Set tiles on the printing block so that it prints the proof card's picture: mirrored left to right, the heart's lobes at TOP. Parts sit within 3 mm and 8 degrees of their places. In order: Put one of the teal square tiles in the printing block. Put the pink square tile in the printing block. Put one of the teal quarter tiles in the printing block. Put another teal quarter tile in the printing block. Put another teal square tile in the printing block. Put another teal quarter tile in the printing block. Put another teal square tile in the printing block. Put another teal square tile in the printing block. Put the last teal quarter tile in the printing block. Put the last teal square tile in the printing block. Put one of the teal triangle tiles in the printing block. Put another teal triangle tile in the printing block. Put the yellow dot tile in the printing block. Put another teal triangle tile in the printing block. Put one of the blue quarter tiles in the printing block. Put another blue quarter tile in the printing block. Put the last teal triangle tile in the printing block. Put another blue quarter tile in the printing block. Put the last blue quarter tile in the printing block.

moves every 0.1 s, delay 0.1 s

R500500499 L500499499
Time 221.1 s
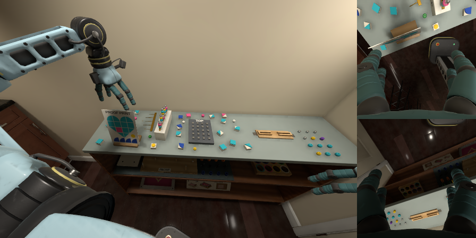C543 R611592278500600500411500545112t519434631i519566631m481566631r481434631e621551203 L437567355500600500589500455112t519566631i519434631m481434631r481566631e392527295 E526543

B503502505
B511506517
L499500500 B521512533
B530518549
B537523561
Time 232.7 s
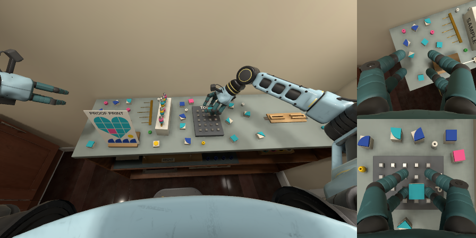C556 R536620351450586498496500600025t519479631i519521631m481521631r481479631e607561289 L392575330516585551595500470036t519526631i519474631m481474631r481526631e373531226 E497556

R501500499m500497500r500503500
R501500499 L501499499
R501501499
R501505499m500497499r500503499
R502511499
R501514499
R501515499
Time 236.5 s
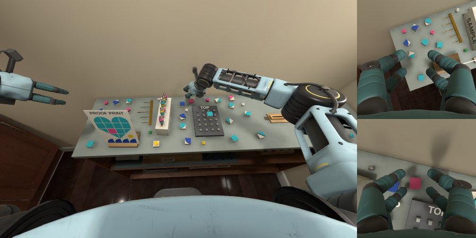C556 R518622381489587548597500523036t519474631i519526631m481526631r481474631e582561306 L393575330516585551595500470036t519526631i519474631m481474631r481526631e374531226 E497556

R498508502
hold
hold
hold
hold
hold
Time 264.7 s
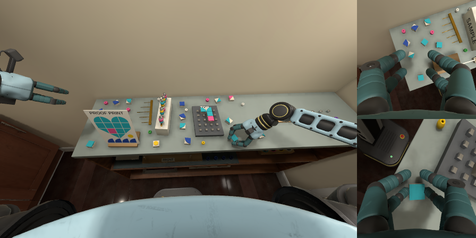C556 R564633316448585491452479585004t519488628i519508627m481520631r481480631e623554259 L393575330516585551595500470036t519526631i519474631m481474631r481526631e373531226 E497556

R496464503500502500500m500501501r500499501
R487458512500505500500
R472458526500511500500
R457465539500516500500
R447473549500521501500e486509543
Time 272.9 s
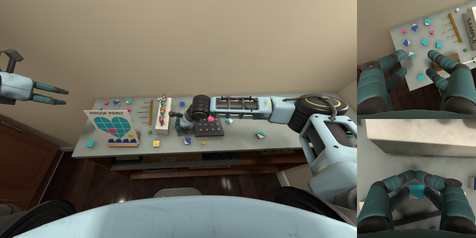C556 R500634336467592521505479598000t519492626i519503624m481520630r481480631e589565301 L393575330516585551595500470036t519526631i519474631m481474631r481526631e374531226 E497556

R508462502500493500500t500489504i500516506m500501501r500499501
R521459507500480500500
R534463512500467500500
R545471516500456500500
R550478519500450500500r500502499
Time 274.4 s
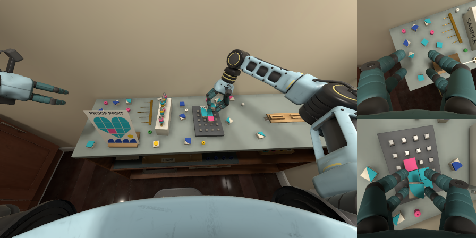C556 R544617353475592469403478514025t519479631i519520631m481522631r481479631e592557301 L393575330516585551595500470036t519526631i519474631m481474631r481526631e373531226 E497556

R513512504500488499500m500497499r500503499
R507508502
hold
Rm500497499
hold
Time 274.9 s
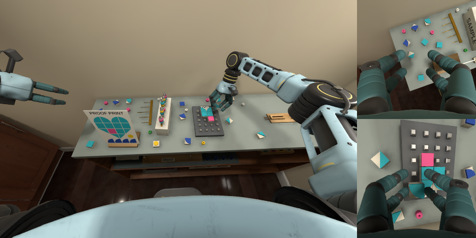C556 R549621355481592465402479497025t519479631i519520631m481521631r481479631e588559304 L393575330516585551595500470036t519526631i519474631m481474631r481526631e373531226 E497556

Rr500504499
Rm500496499
R501503498
R501507498
R501511498
R500513498
R500511499
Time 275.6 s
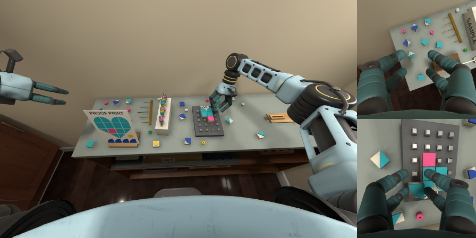C556 R549623355482592465402479497025t519479631i519520631m481521631r481479631e587559304 L393575330516585551595500470036t519526631i519474631m481474631r481526631e373531226 E497556

R499509499
hold
hold
Rr500505499
hold
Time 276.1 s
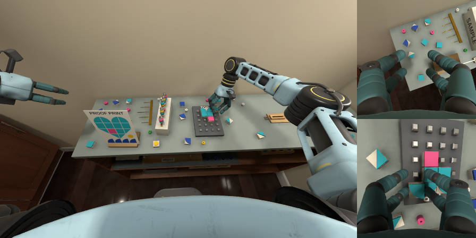C556 R549627355482592465402479497025t519479631i519520631m481521631r481479631e587561304 L393575330516585551595500470036t519526631i519474631m481474631r481526631e373531226 E497556

hold
Rm500495499
hold
R500500499
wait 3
Rt500495500i500506500m500501499r500499499
R500499498m500502499
Rm500503499r500498499
Rr500498500
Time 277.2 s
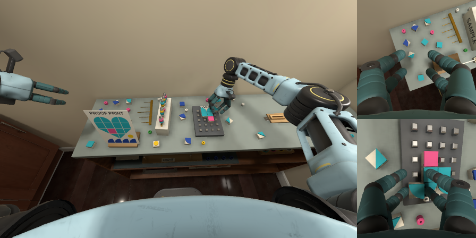C556 R549627355482592465402479497032t519476631i519524631m481522631r481478631e586561304 L393575330516585551595500470036t519526631i519474631m481474631r481526631e373531226 E497556

Rm500503500r500497500
Rm500502501r500497501
Rm500502501
hold
hold
R501492499 L501500500499495500500
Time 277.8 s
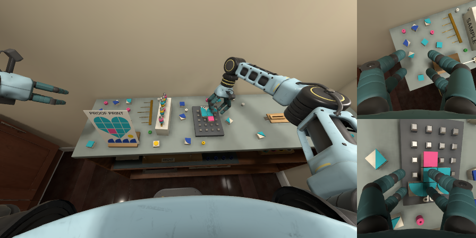C556 R548627355482592465402479497036t519474631i519526631m481526631r481474631e587561304 L393575330516585551595500470036t519526631i519474631m481474631r481526631e373531226 E497556

R502483499 L502501502498489501500
R506471497501502500500e511486497 L504503506495480502500
R513462494501504499500e519480493 L507505510492471502500
R525455488502509497500 L509506513489462501500
R538452483502514495500 L508508515487453500500e498590579
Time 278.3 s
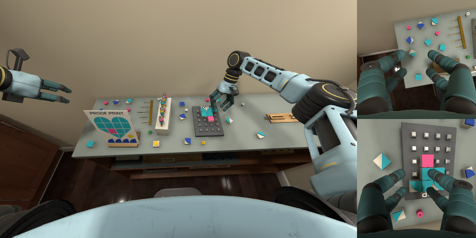C556 R550618354482592467402480499036t519474631i519526631m481526631r481474631e590558303 L394576332504588547599500490036t519526631i519474631m481474631r481526631e372533230 E497556

R551455477502519493500 L508509516485447498500e513590593
R560461473502523491500 L512509517482443496500e525563594
R568472469502525490500 L518509517481442494500e529530584
R573482468501527489500 L521509516481442492500e528504570
R569493470500525490500 L520510513484442491500e522487552
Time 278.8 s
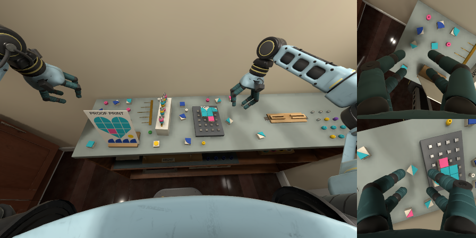C556 R570603346484595475403490524036t519474631i519526631m481526631r481474631e607550290 L397581338486597521583499556036t519526631i519474631m481474631r481526631e375560260 E497556

R560501474500522491500 L518512510487441490500e517481538
R544507480500516493500 L517513508491440491500e512479526
R529511486500511495500 L517515507494439493500e509478519
R516511492499506497500 L519516505496439497500e508481515
L521517504497439500500e509487515
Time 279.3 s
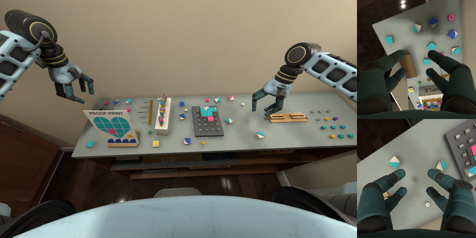C556 R589605338487597479412499547036t519474631i519526631m481526631r481474631e617549276 L404586342492600496520505598036t519526631i519474631m481474631r481526631e381554275 E497556

R504504497 L523518503497439503500e511490517
R502501498 L524518502496439505500e514494520
L524518502494439506500e516495521
L525519502493440506500e517496521
L524520502491440505500
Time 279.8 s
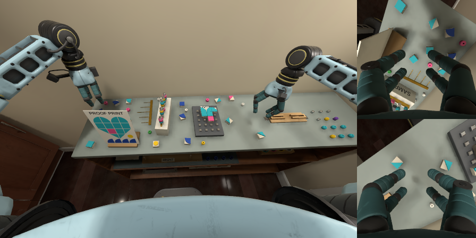C556 R591606337488597478412500548036t519474631i519526631m481526631r481474631e618549275 L413593343495599485443509582036t519526631i519474631m481474631r481526631e385550280 E497556

L524520501491440503500
L523521501490440501500
L523521500489441500500
L522522500487442498500
L520522500486442496500
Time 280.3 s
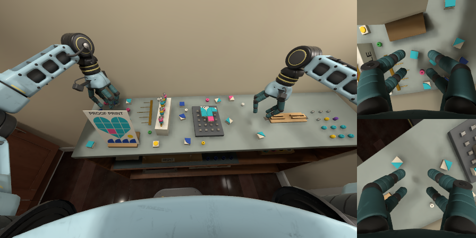C556 R591606337488597478412500548036t519474631i519526631m481526631r481474631e618549275 L422601343509596472402513516036t519526631i519474631m481474631r481526631e390552286 E497556

L518524500486443493500
L515525499486444491500
L511529498486445488500
L508532497487446486500
L505534495488451485500
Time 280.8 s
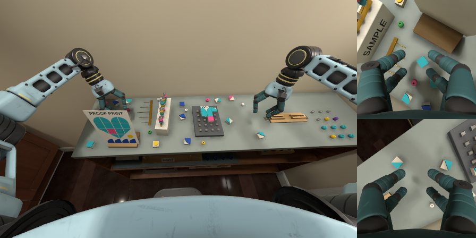C556 R591606337488597478412500548036t519474631i519526631m481526631r481474631e618549275 L430611343540588473420518443036t519526631i519474631m481474631r481526631e390558285 E497556

L502533495491458485500
L500529494494467487500
L499524495496476490500
L498516496498485494500
hold
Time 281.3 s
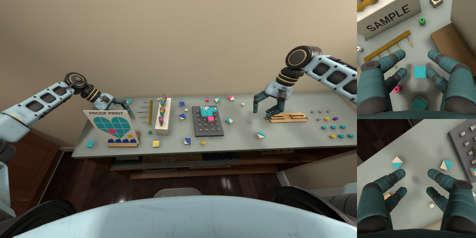C556 R591606337488597478412500548036t519474631i519526631m481526631r481474631e618549275 L431623342564576490461520410036t519526631i519474631m481474631r481526631e383566274 E497556

hold
L500501499500499499500
hold
hold
hold
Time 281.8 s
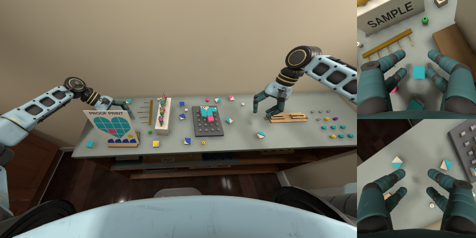C556 R591606337488597478412500548036t519474631i519526631m481526631r481474631e618549275 L431624342566575491465521409036t519526631i519474631m481474631r481526631e383566273 E497556

hold
hold
R499499499
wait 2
R499500499 L500504499
L500509499500501500500
L500517500
L500521500
L500522500
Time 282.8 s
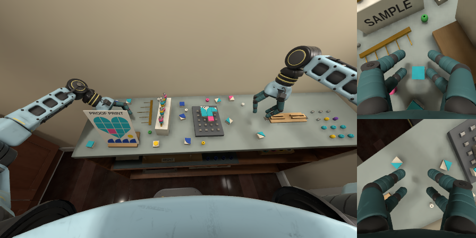C556 R591606337488597478412500548036t519474631i519526631m481526631r481474631e618549275 L431628343566575491464521409036t519526631i519474631m481474631r481526631e384568274 E497556

L500520499
hold
L500507498
hold
L500501499
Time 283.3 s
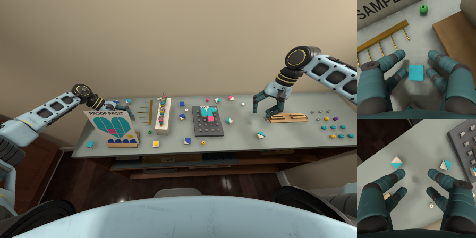C556 R591606337488597478412500548036t519474631i519526631m481526631r481474631e618549275 L431633343566575491464521409036t519526631i519474631m481474631r481526631e385570275 E497556

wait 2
Lt500495500i500505500m500505500r500495500
R499499499
Lt500499500i500502500m500502500r500498500
Lt500492498i500512497m500512497r500488497
L500498499t500485494i500523491m500523491r500477491
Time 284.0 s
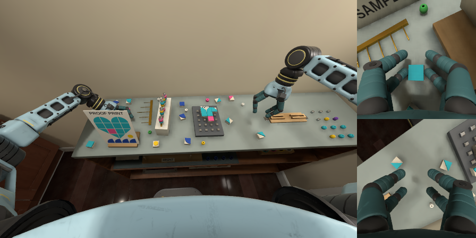C556 R591606337488597478412500548036t519474631i519526631m481526631r481474631e618549275 L431633343566575491464520409028t519522631i519478631m481477631r481523631e385570275 E497556

L500491499t500482493i500527488m500528488r500472488
L500482499501501501500t500505502i500493502m500499500r500500501
L502471499501504503500m500499501r500501501
L504462499501509506500m500499501
L510457500503521512500
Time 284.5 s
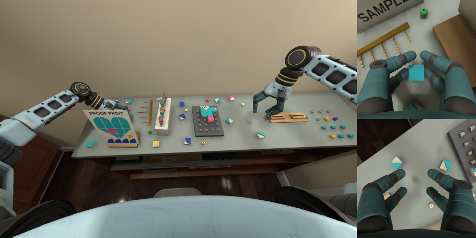C556 R591606337488597478412500548036t519474631i519526631m481526631r481474631e618549275 L431629343565576491463521410012t519516630i519488628m481479631r481522632e384568274 E497556

L516455500504534517500
L521455500507544520500r500498499
L524456500509550520500
L524458500511553518500
L525460499512555515500m500502499r500498499
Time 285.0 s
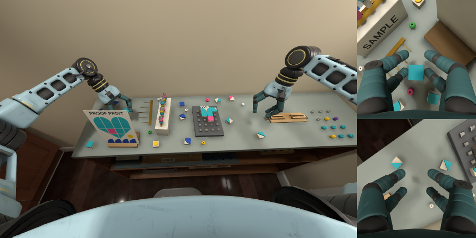C556 R591606337488597478412500548036t519474631i519526631m481526631r481474631e618549275 L436613342541587474426515434024t519520631i519480631m481478632r481522631e390561284 E497556

L525463499512556512500e530475529
L526465499512557509500e528474525
L526467500511558506500m500503499e525470520
Re498499502 L527468501511559504500r500497499e524467516
L528471502509559502500e523468514
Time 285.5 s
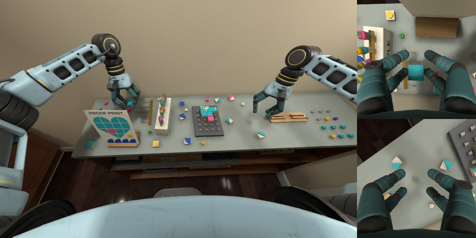C556 R591606337488597478412500548036t519474631i519526631m481526631r481474631e617549275 L445599343505596473400506504024t519521631i519480631m481478631r481522631e400551294 E497556

L529473503508560501500r500497500e523472512
L531476504506560500500e525478512
L533478505505560499500r500497500e525476510
L536480506503560499500e528478510
L538483506502560500500m500503499
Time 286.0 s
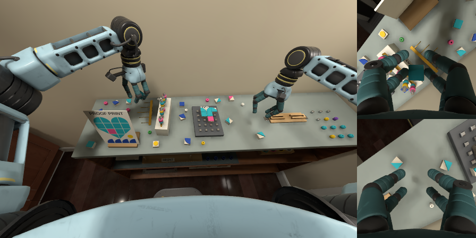C556 R590606337488597478412500548036t519474631i519526631m481526631r481474631e617549275 L456590345487598487433501574024t519521631i519480631m481478631r481522631e408541299 E497556

L541486507501560501500r500496499
L543489507500560502500
L546492507500560503500
L548495507500560504500m500504500
L550499506500559505500
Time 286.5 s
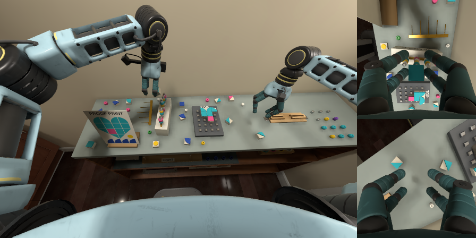C556 R590606337488597478412500548036t519474631i519526631m481526631r481474631e617549275 L472585348481598501505500600024t519521631i519480631m481479631r481521631e421535302 E497556

L552502505501559507500
L553505504503558507500
L554508503504558508500m500504499
L555511502506558507500
L555514501507558507500
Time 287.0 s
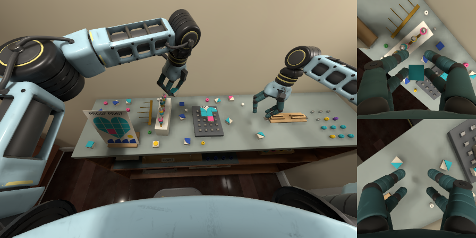C556 R590606337488597478412500548036t519474631i519526631m481526631r481474631e617549275 L492585351479596518574503568024t519521631i519480631m481479632r481521631e435535305 E497556

L555518499509558506500r500495498
L554521498510558505500
L554523497511558504500m500504498e512515501
L552526497511558502500
L552528496512558501500
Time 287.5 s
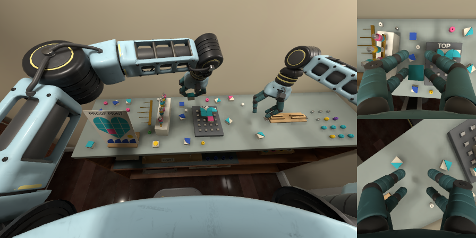C556 R590606337488597478412500548036t519474631i519526631m481526631r481474631e617549275 L513592352493592540600508499024t519521631i519480631m481479632r481521631e445537305 E497556

L550531495512558499500
L548533494512558497500m500505499r500496499
L547536494512559495500
L544538495511559493500
L541540496511558492500
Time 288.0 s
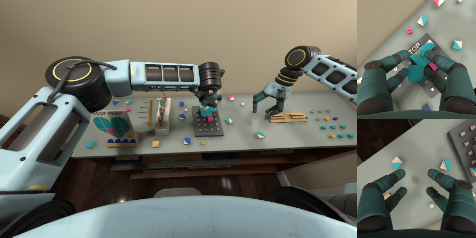C556 R590606337488597478412500548036t519474631i519526631m481526631r481474631e617549275 L534604351527585545572514431024t519521631i519480631m481479631r481521631e446545306 E497556

L535538497509552492500
L528534498508544492500
L521527498506534493500m500505499
L514520499504525494500r500495500
L507512499
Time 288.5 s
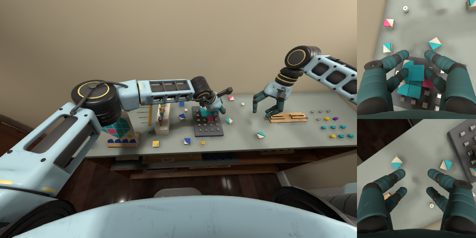C556 R590606337488597478412500548036t519474631i519526631m481526631r481474631e617549275 L548617350558578525516519403024t519521631i519480631m481479631r481521631e448559304 E497556

L503506499501508497500m500505499
L500502499r500495499
hold
hold
Lr500495498
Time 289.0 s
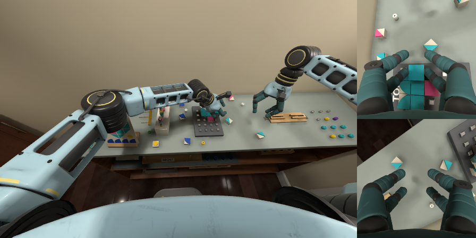C556 R590606337488597478412500548036t519474631i519526631m481526631r481474631e617549275 L551621350564575518503521402024t519521631i519480631m481479631r481521632e449564303 E497556

hold
L499503499
L498506499501501500500
L498510499
L498511499
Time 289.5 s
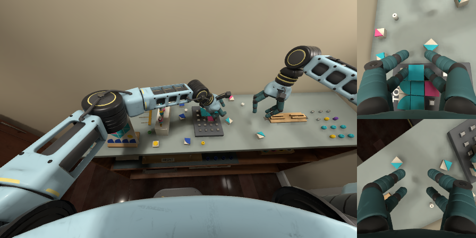C556 R590606337488597478412500548036t519474631i519526631m481526631r481474631e617549275 L551621350564575518503521402024t519521631i519480631m481479631r481521631e450564303 E497556

L498511499m500506499
L497509500
hold
Lr500494498
hold
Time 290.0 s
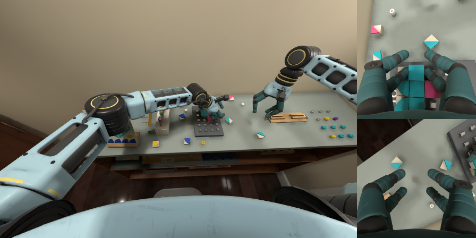C556 R590606337488597478412500548036t519474631i519526631m481526631r481474631e617549275 L550625350564575518502521402024t519521631i519480631m481479631r481521631e450566302 E497556

hold
hold
hold
Lm500505498
L498499498
hold
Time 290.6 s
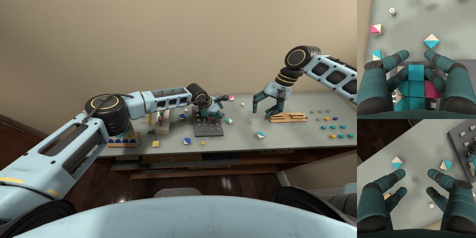C556 R590606337488597478412500548036t519474631i519526631m481526631r481474631e617549275 L550626350564575518502521402024t519521631i519480631m481479631r481521631e450567302 E497556

hold
hold
Lt500506500i500494500m500500498r500500498
Lm500499498r500501498
L499498499m500499499r500501499
Lm500498500r500502500
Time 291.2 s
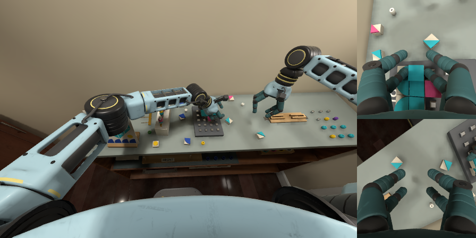C556 R590606337488597478412500548036t519474631i519526631m481526631r481474631e617549275 L550626350564575518502521402032t519525631i519476631m481478630r481522630e450567302 E497556

L499497499m500498501
L499491498m500497501r500503501
L498483498r500503501
L494470499499499501500
L487459499
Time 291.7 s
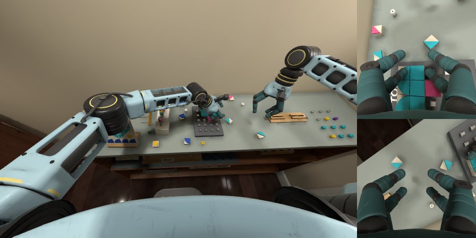C556 R590606337488597478412500548036t519474631i519526631m481526631r481474631e617549275 L550624350564575518502521402036t519526631i519474631m481475631r481525630e449566303 E497556

L474448499498497503500
L459441500497495505500
L445441501495493507500
L435446501493491508500
L428453502492490509500
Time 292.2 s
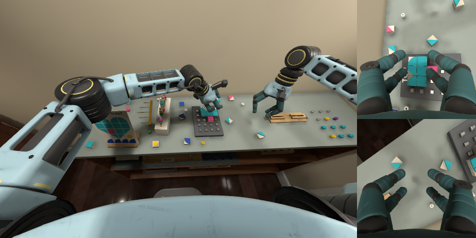C556 R590606337488597478412500548036t519474631i519526631m481526631r481474631e617549275 L540606350560578519506519402036t519526631i519474631m481475631r481526631e438554306 E497556

L424460502491489509500
L420466502491489508500
L418472502491489507500e450479485
L415478502490489506500
L414483503490489505500
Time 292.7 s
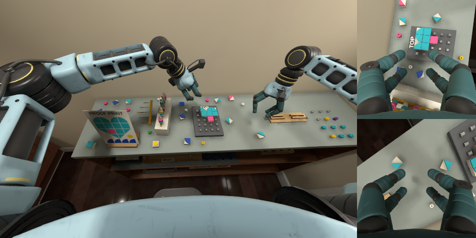C556 R590606337488597478412500548036t519474631i519526631m481526631r481474631e617549275 L511591352549585518519510402036t519526631i519474631m481475631r481526631e418544303 E497556

L413489503490489503500
L413495503491489502500
L412501502491489500500
L412507502491489499500
L413513502492489498500
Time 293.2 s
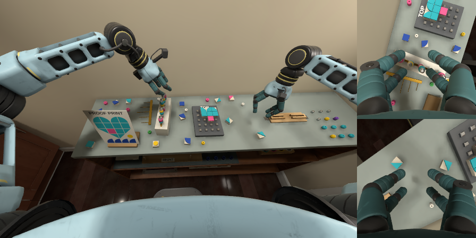C556 R590606337488597478412500548036t519474631i519526631m481526631r481474631e617549275 L479586353543589515532500405036t519526631i519474631m481475631r481526631e399542293 E497556

L414519502493490497500e465510467
L415525502493490496500
L417531502494490496500
L420537502494490495500
L423542502495490495500
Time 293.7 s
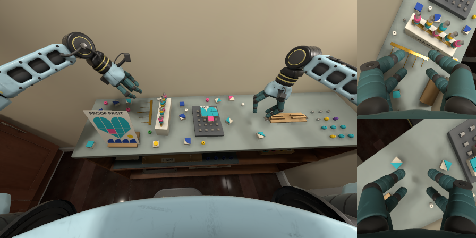C556 R591606337488597478412500548036t519474631i519526631m481526631r481474631e617549275 L447593355546588512545489411036t519526631i519474631m481475631r481526631e385546281 E497556

L428549501496491495500
L435554501497492496500
L447555500498493497500
L460551500499495498500
L473542499500496499500
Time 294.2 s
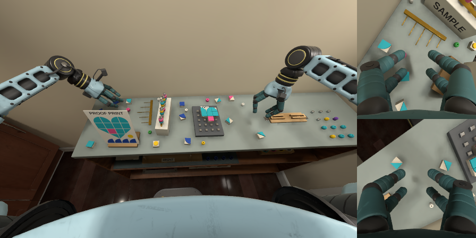C556 R591606337488597478412500548036t519474631i519526631m481526631r481474631e618549275 L421612356551585512553480418036t519526631i519474631m481475631r481526631e381554274 E497556

L483532499
L491520499
L496510499
hold
L500500499500500500500
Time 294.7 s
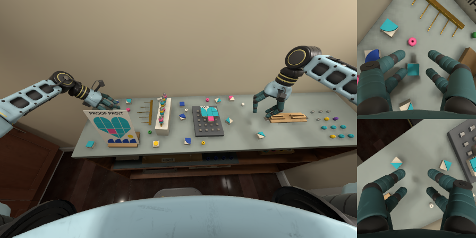C556 R591606337488597478412500548036t519474631i519526631m481526631r481474631e618549275 L414624356551585514556480420036t519526631i519474631m481475631r481526631e382558274 E497556

hold
hold
L500504499500501500500
L500509499
L500516499500502500500
L500521499
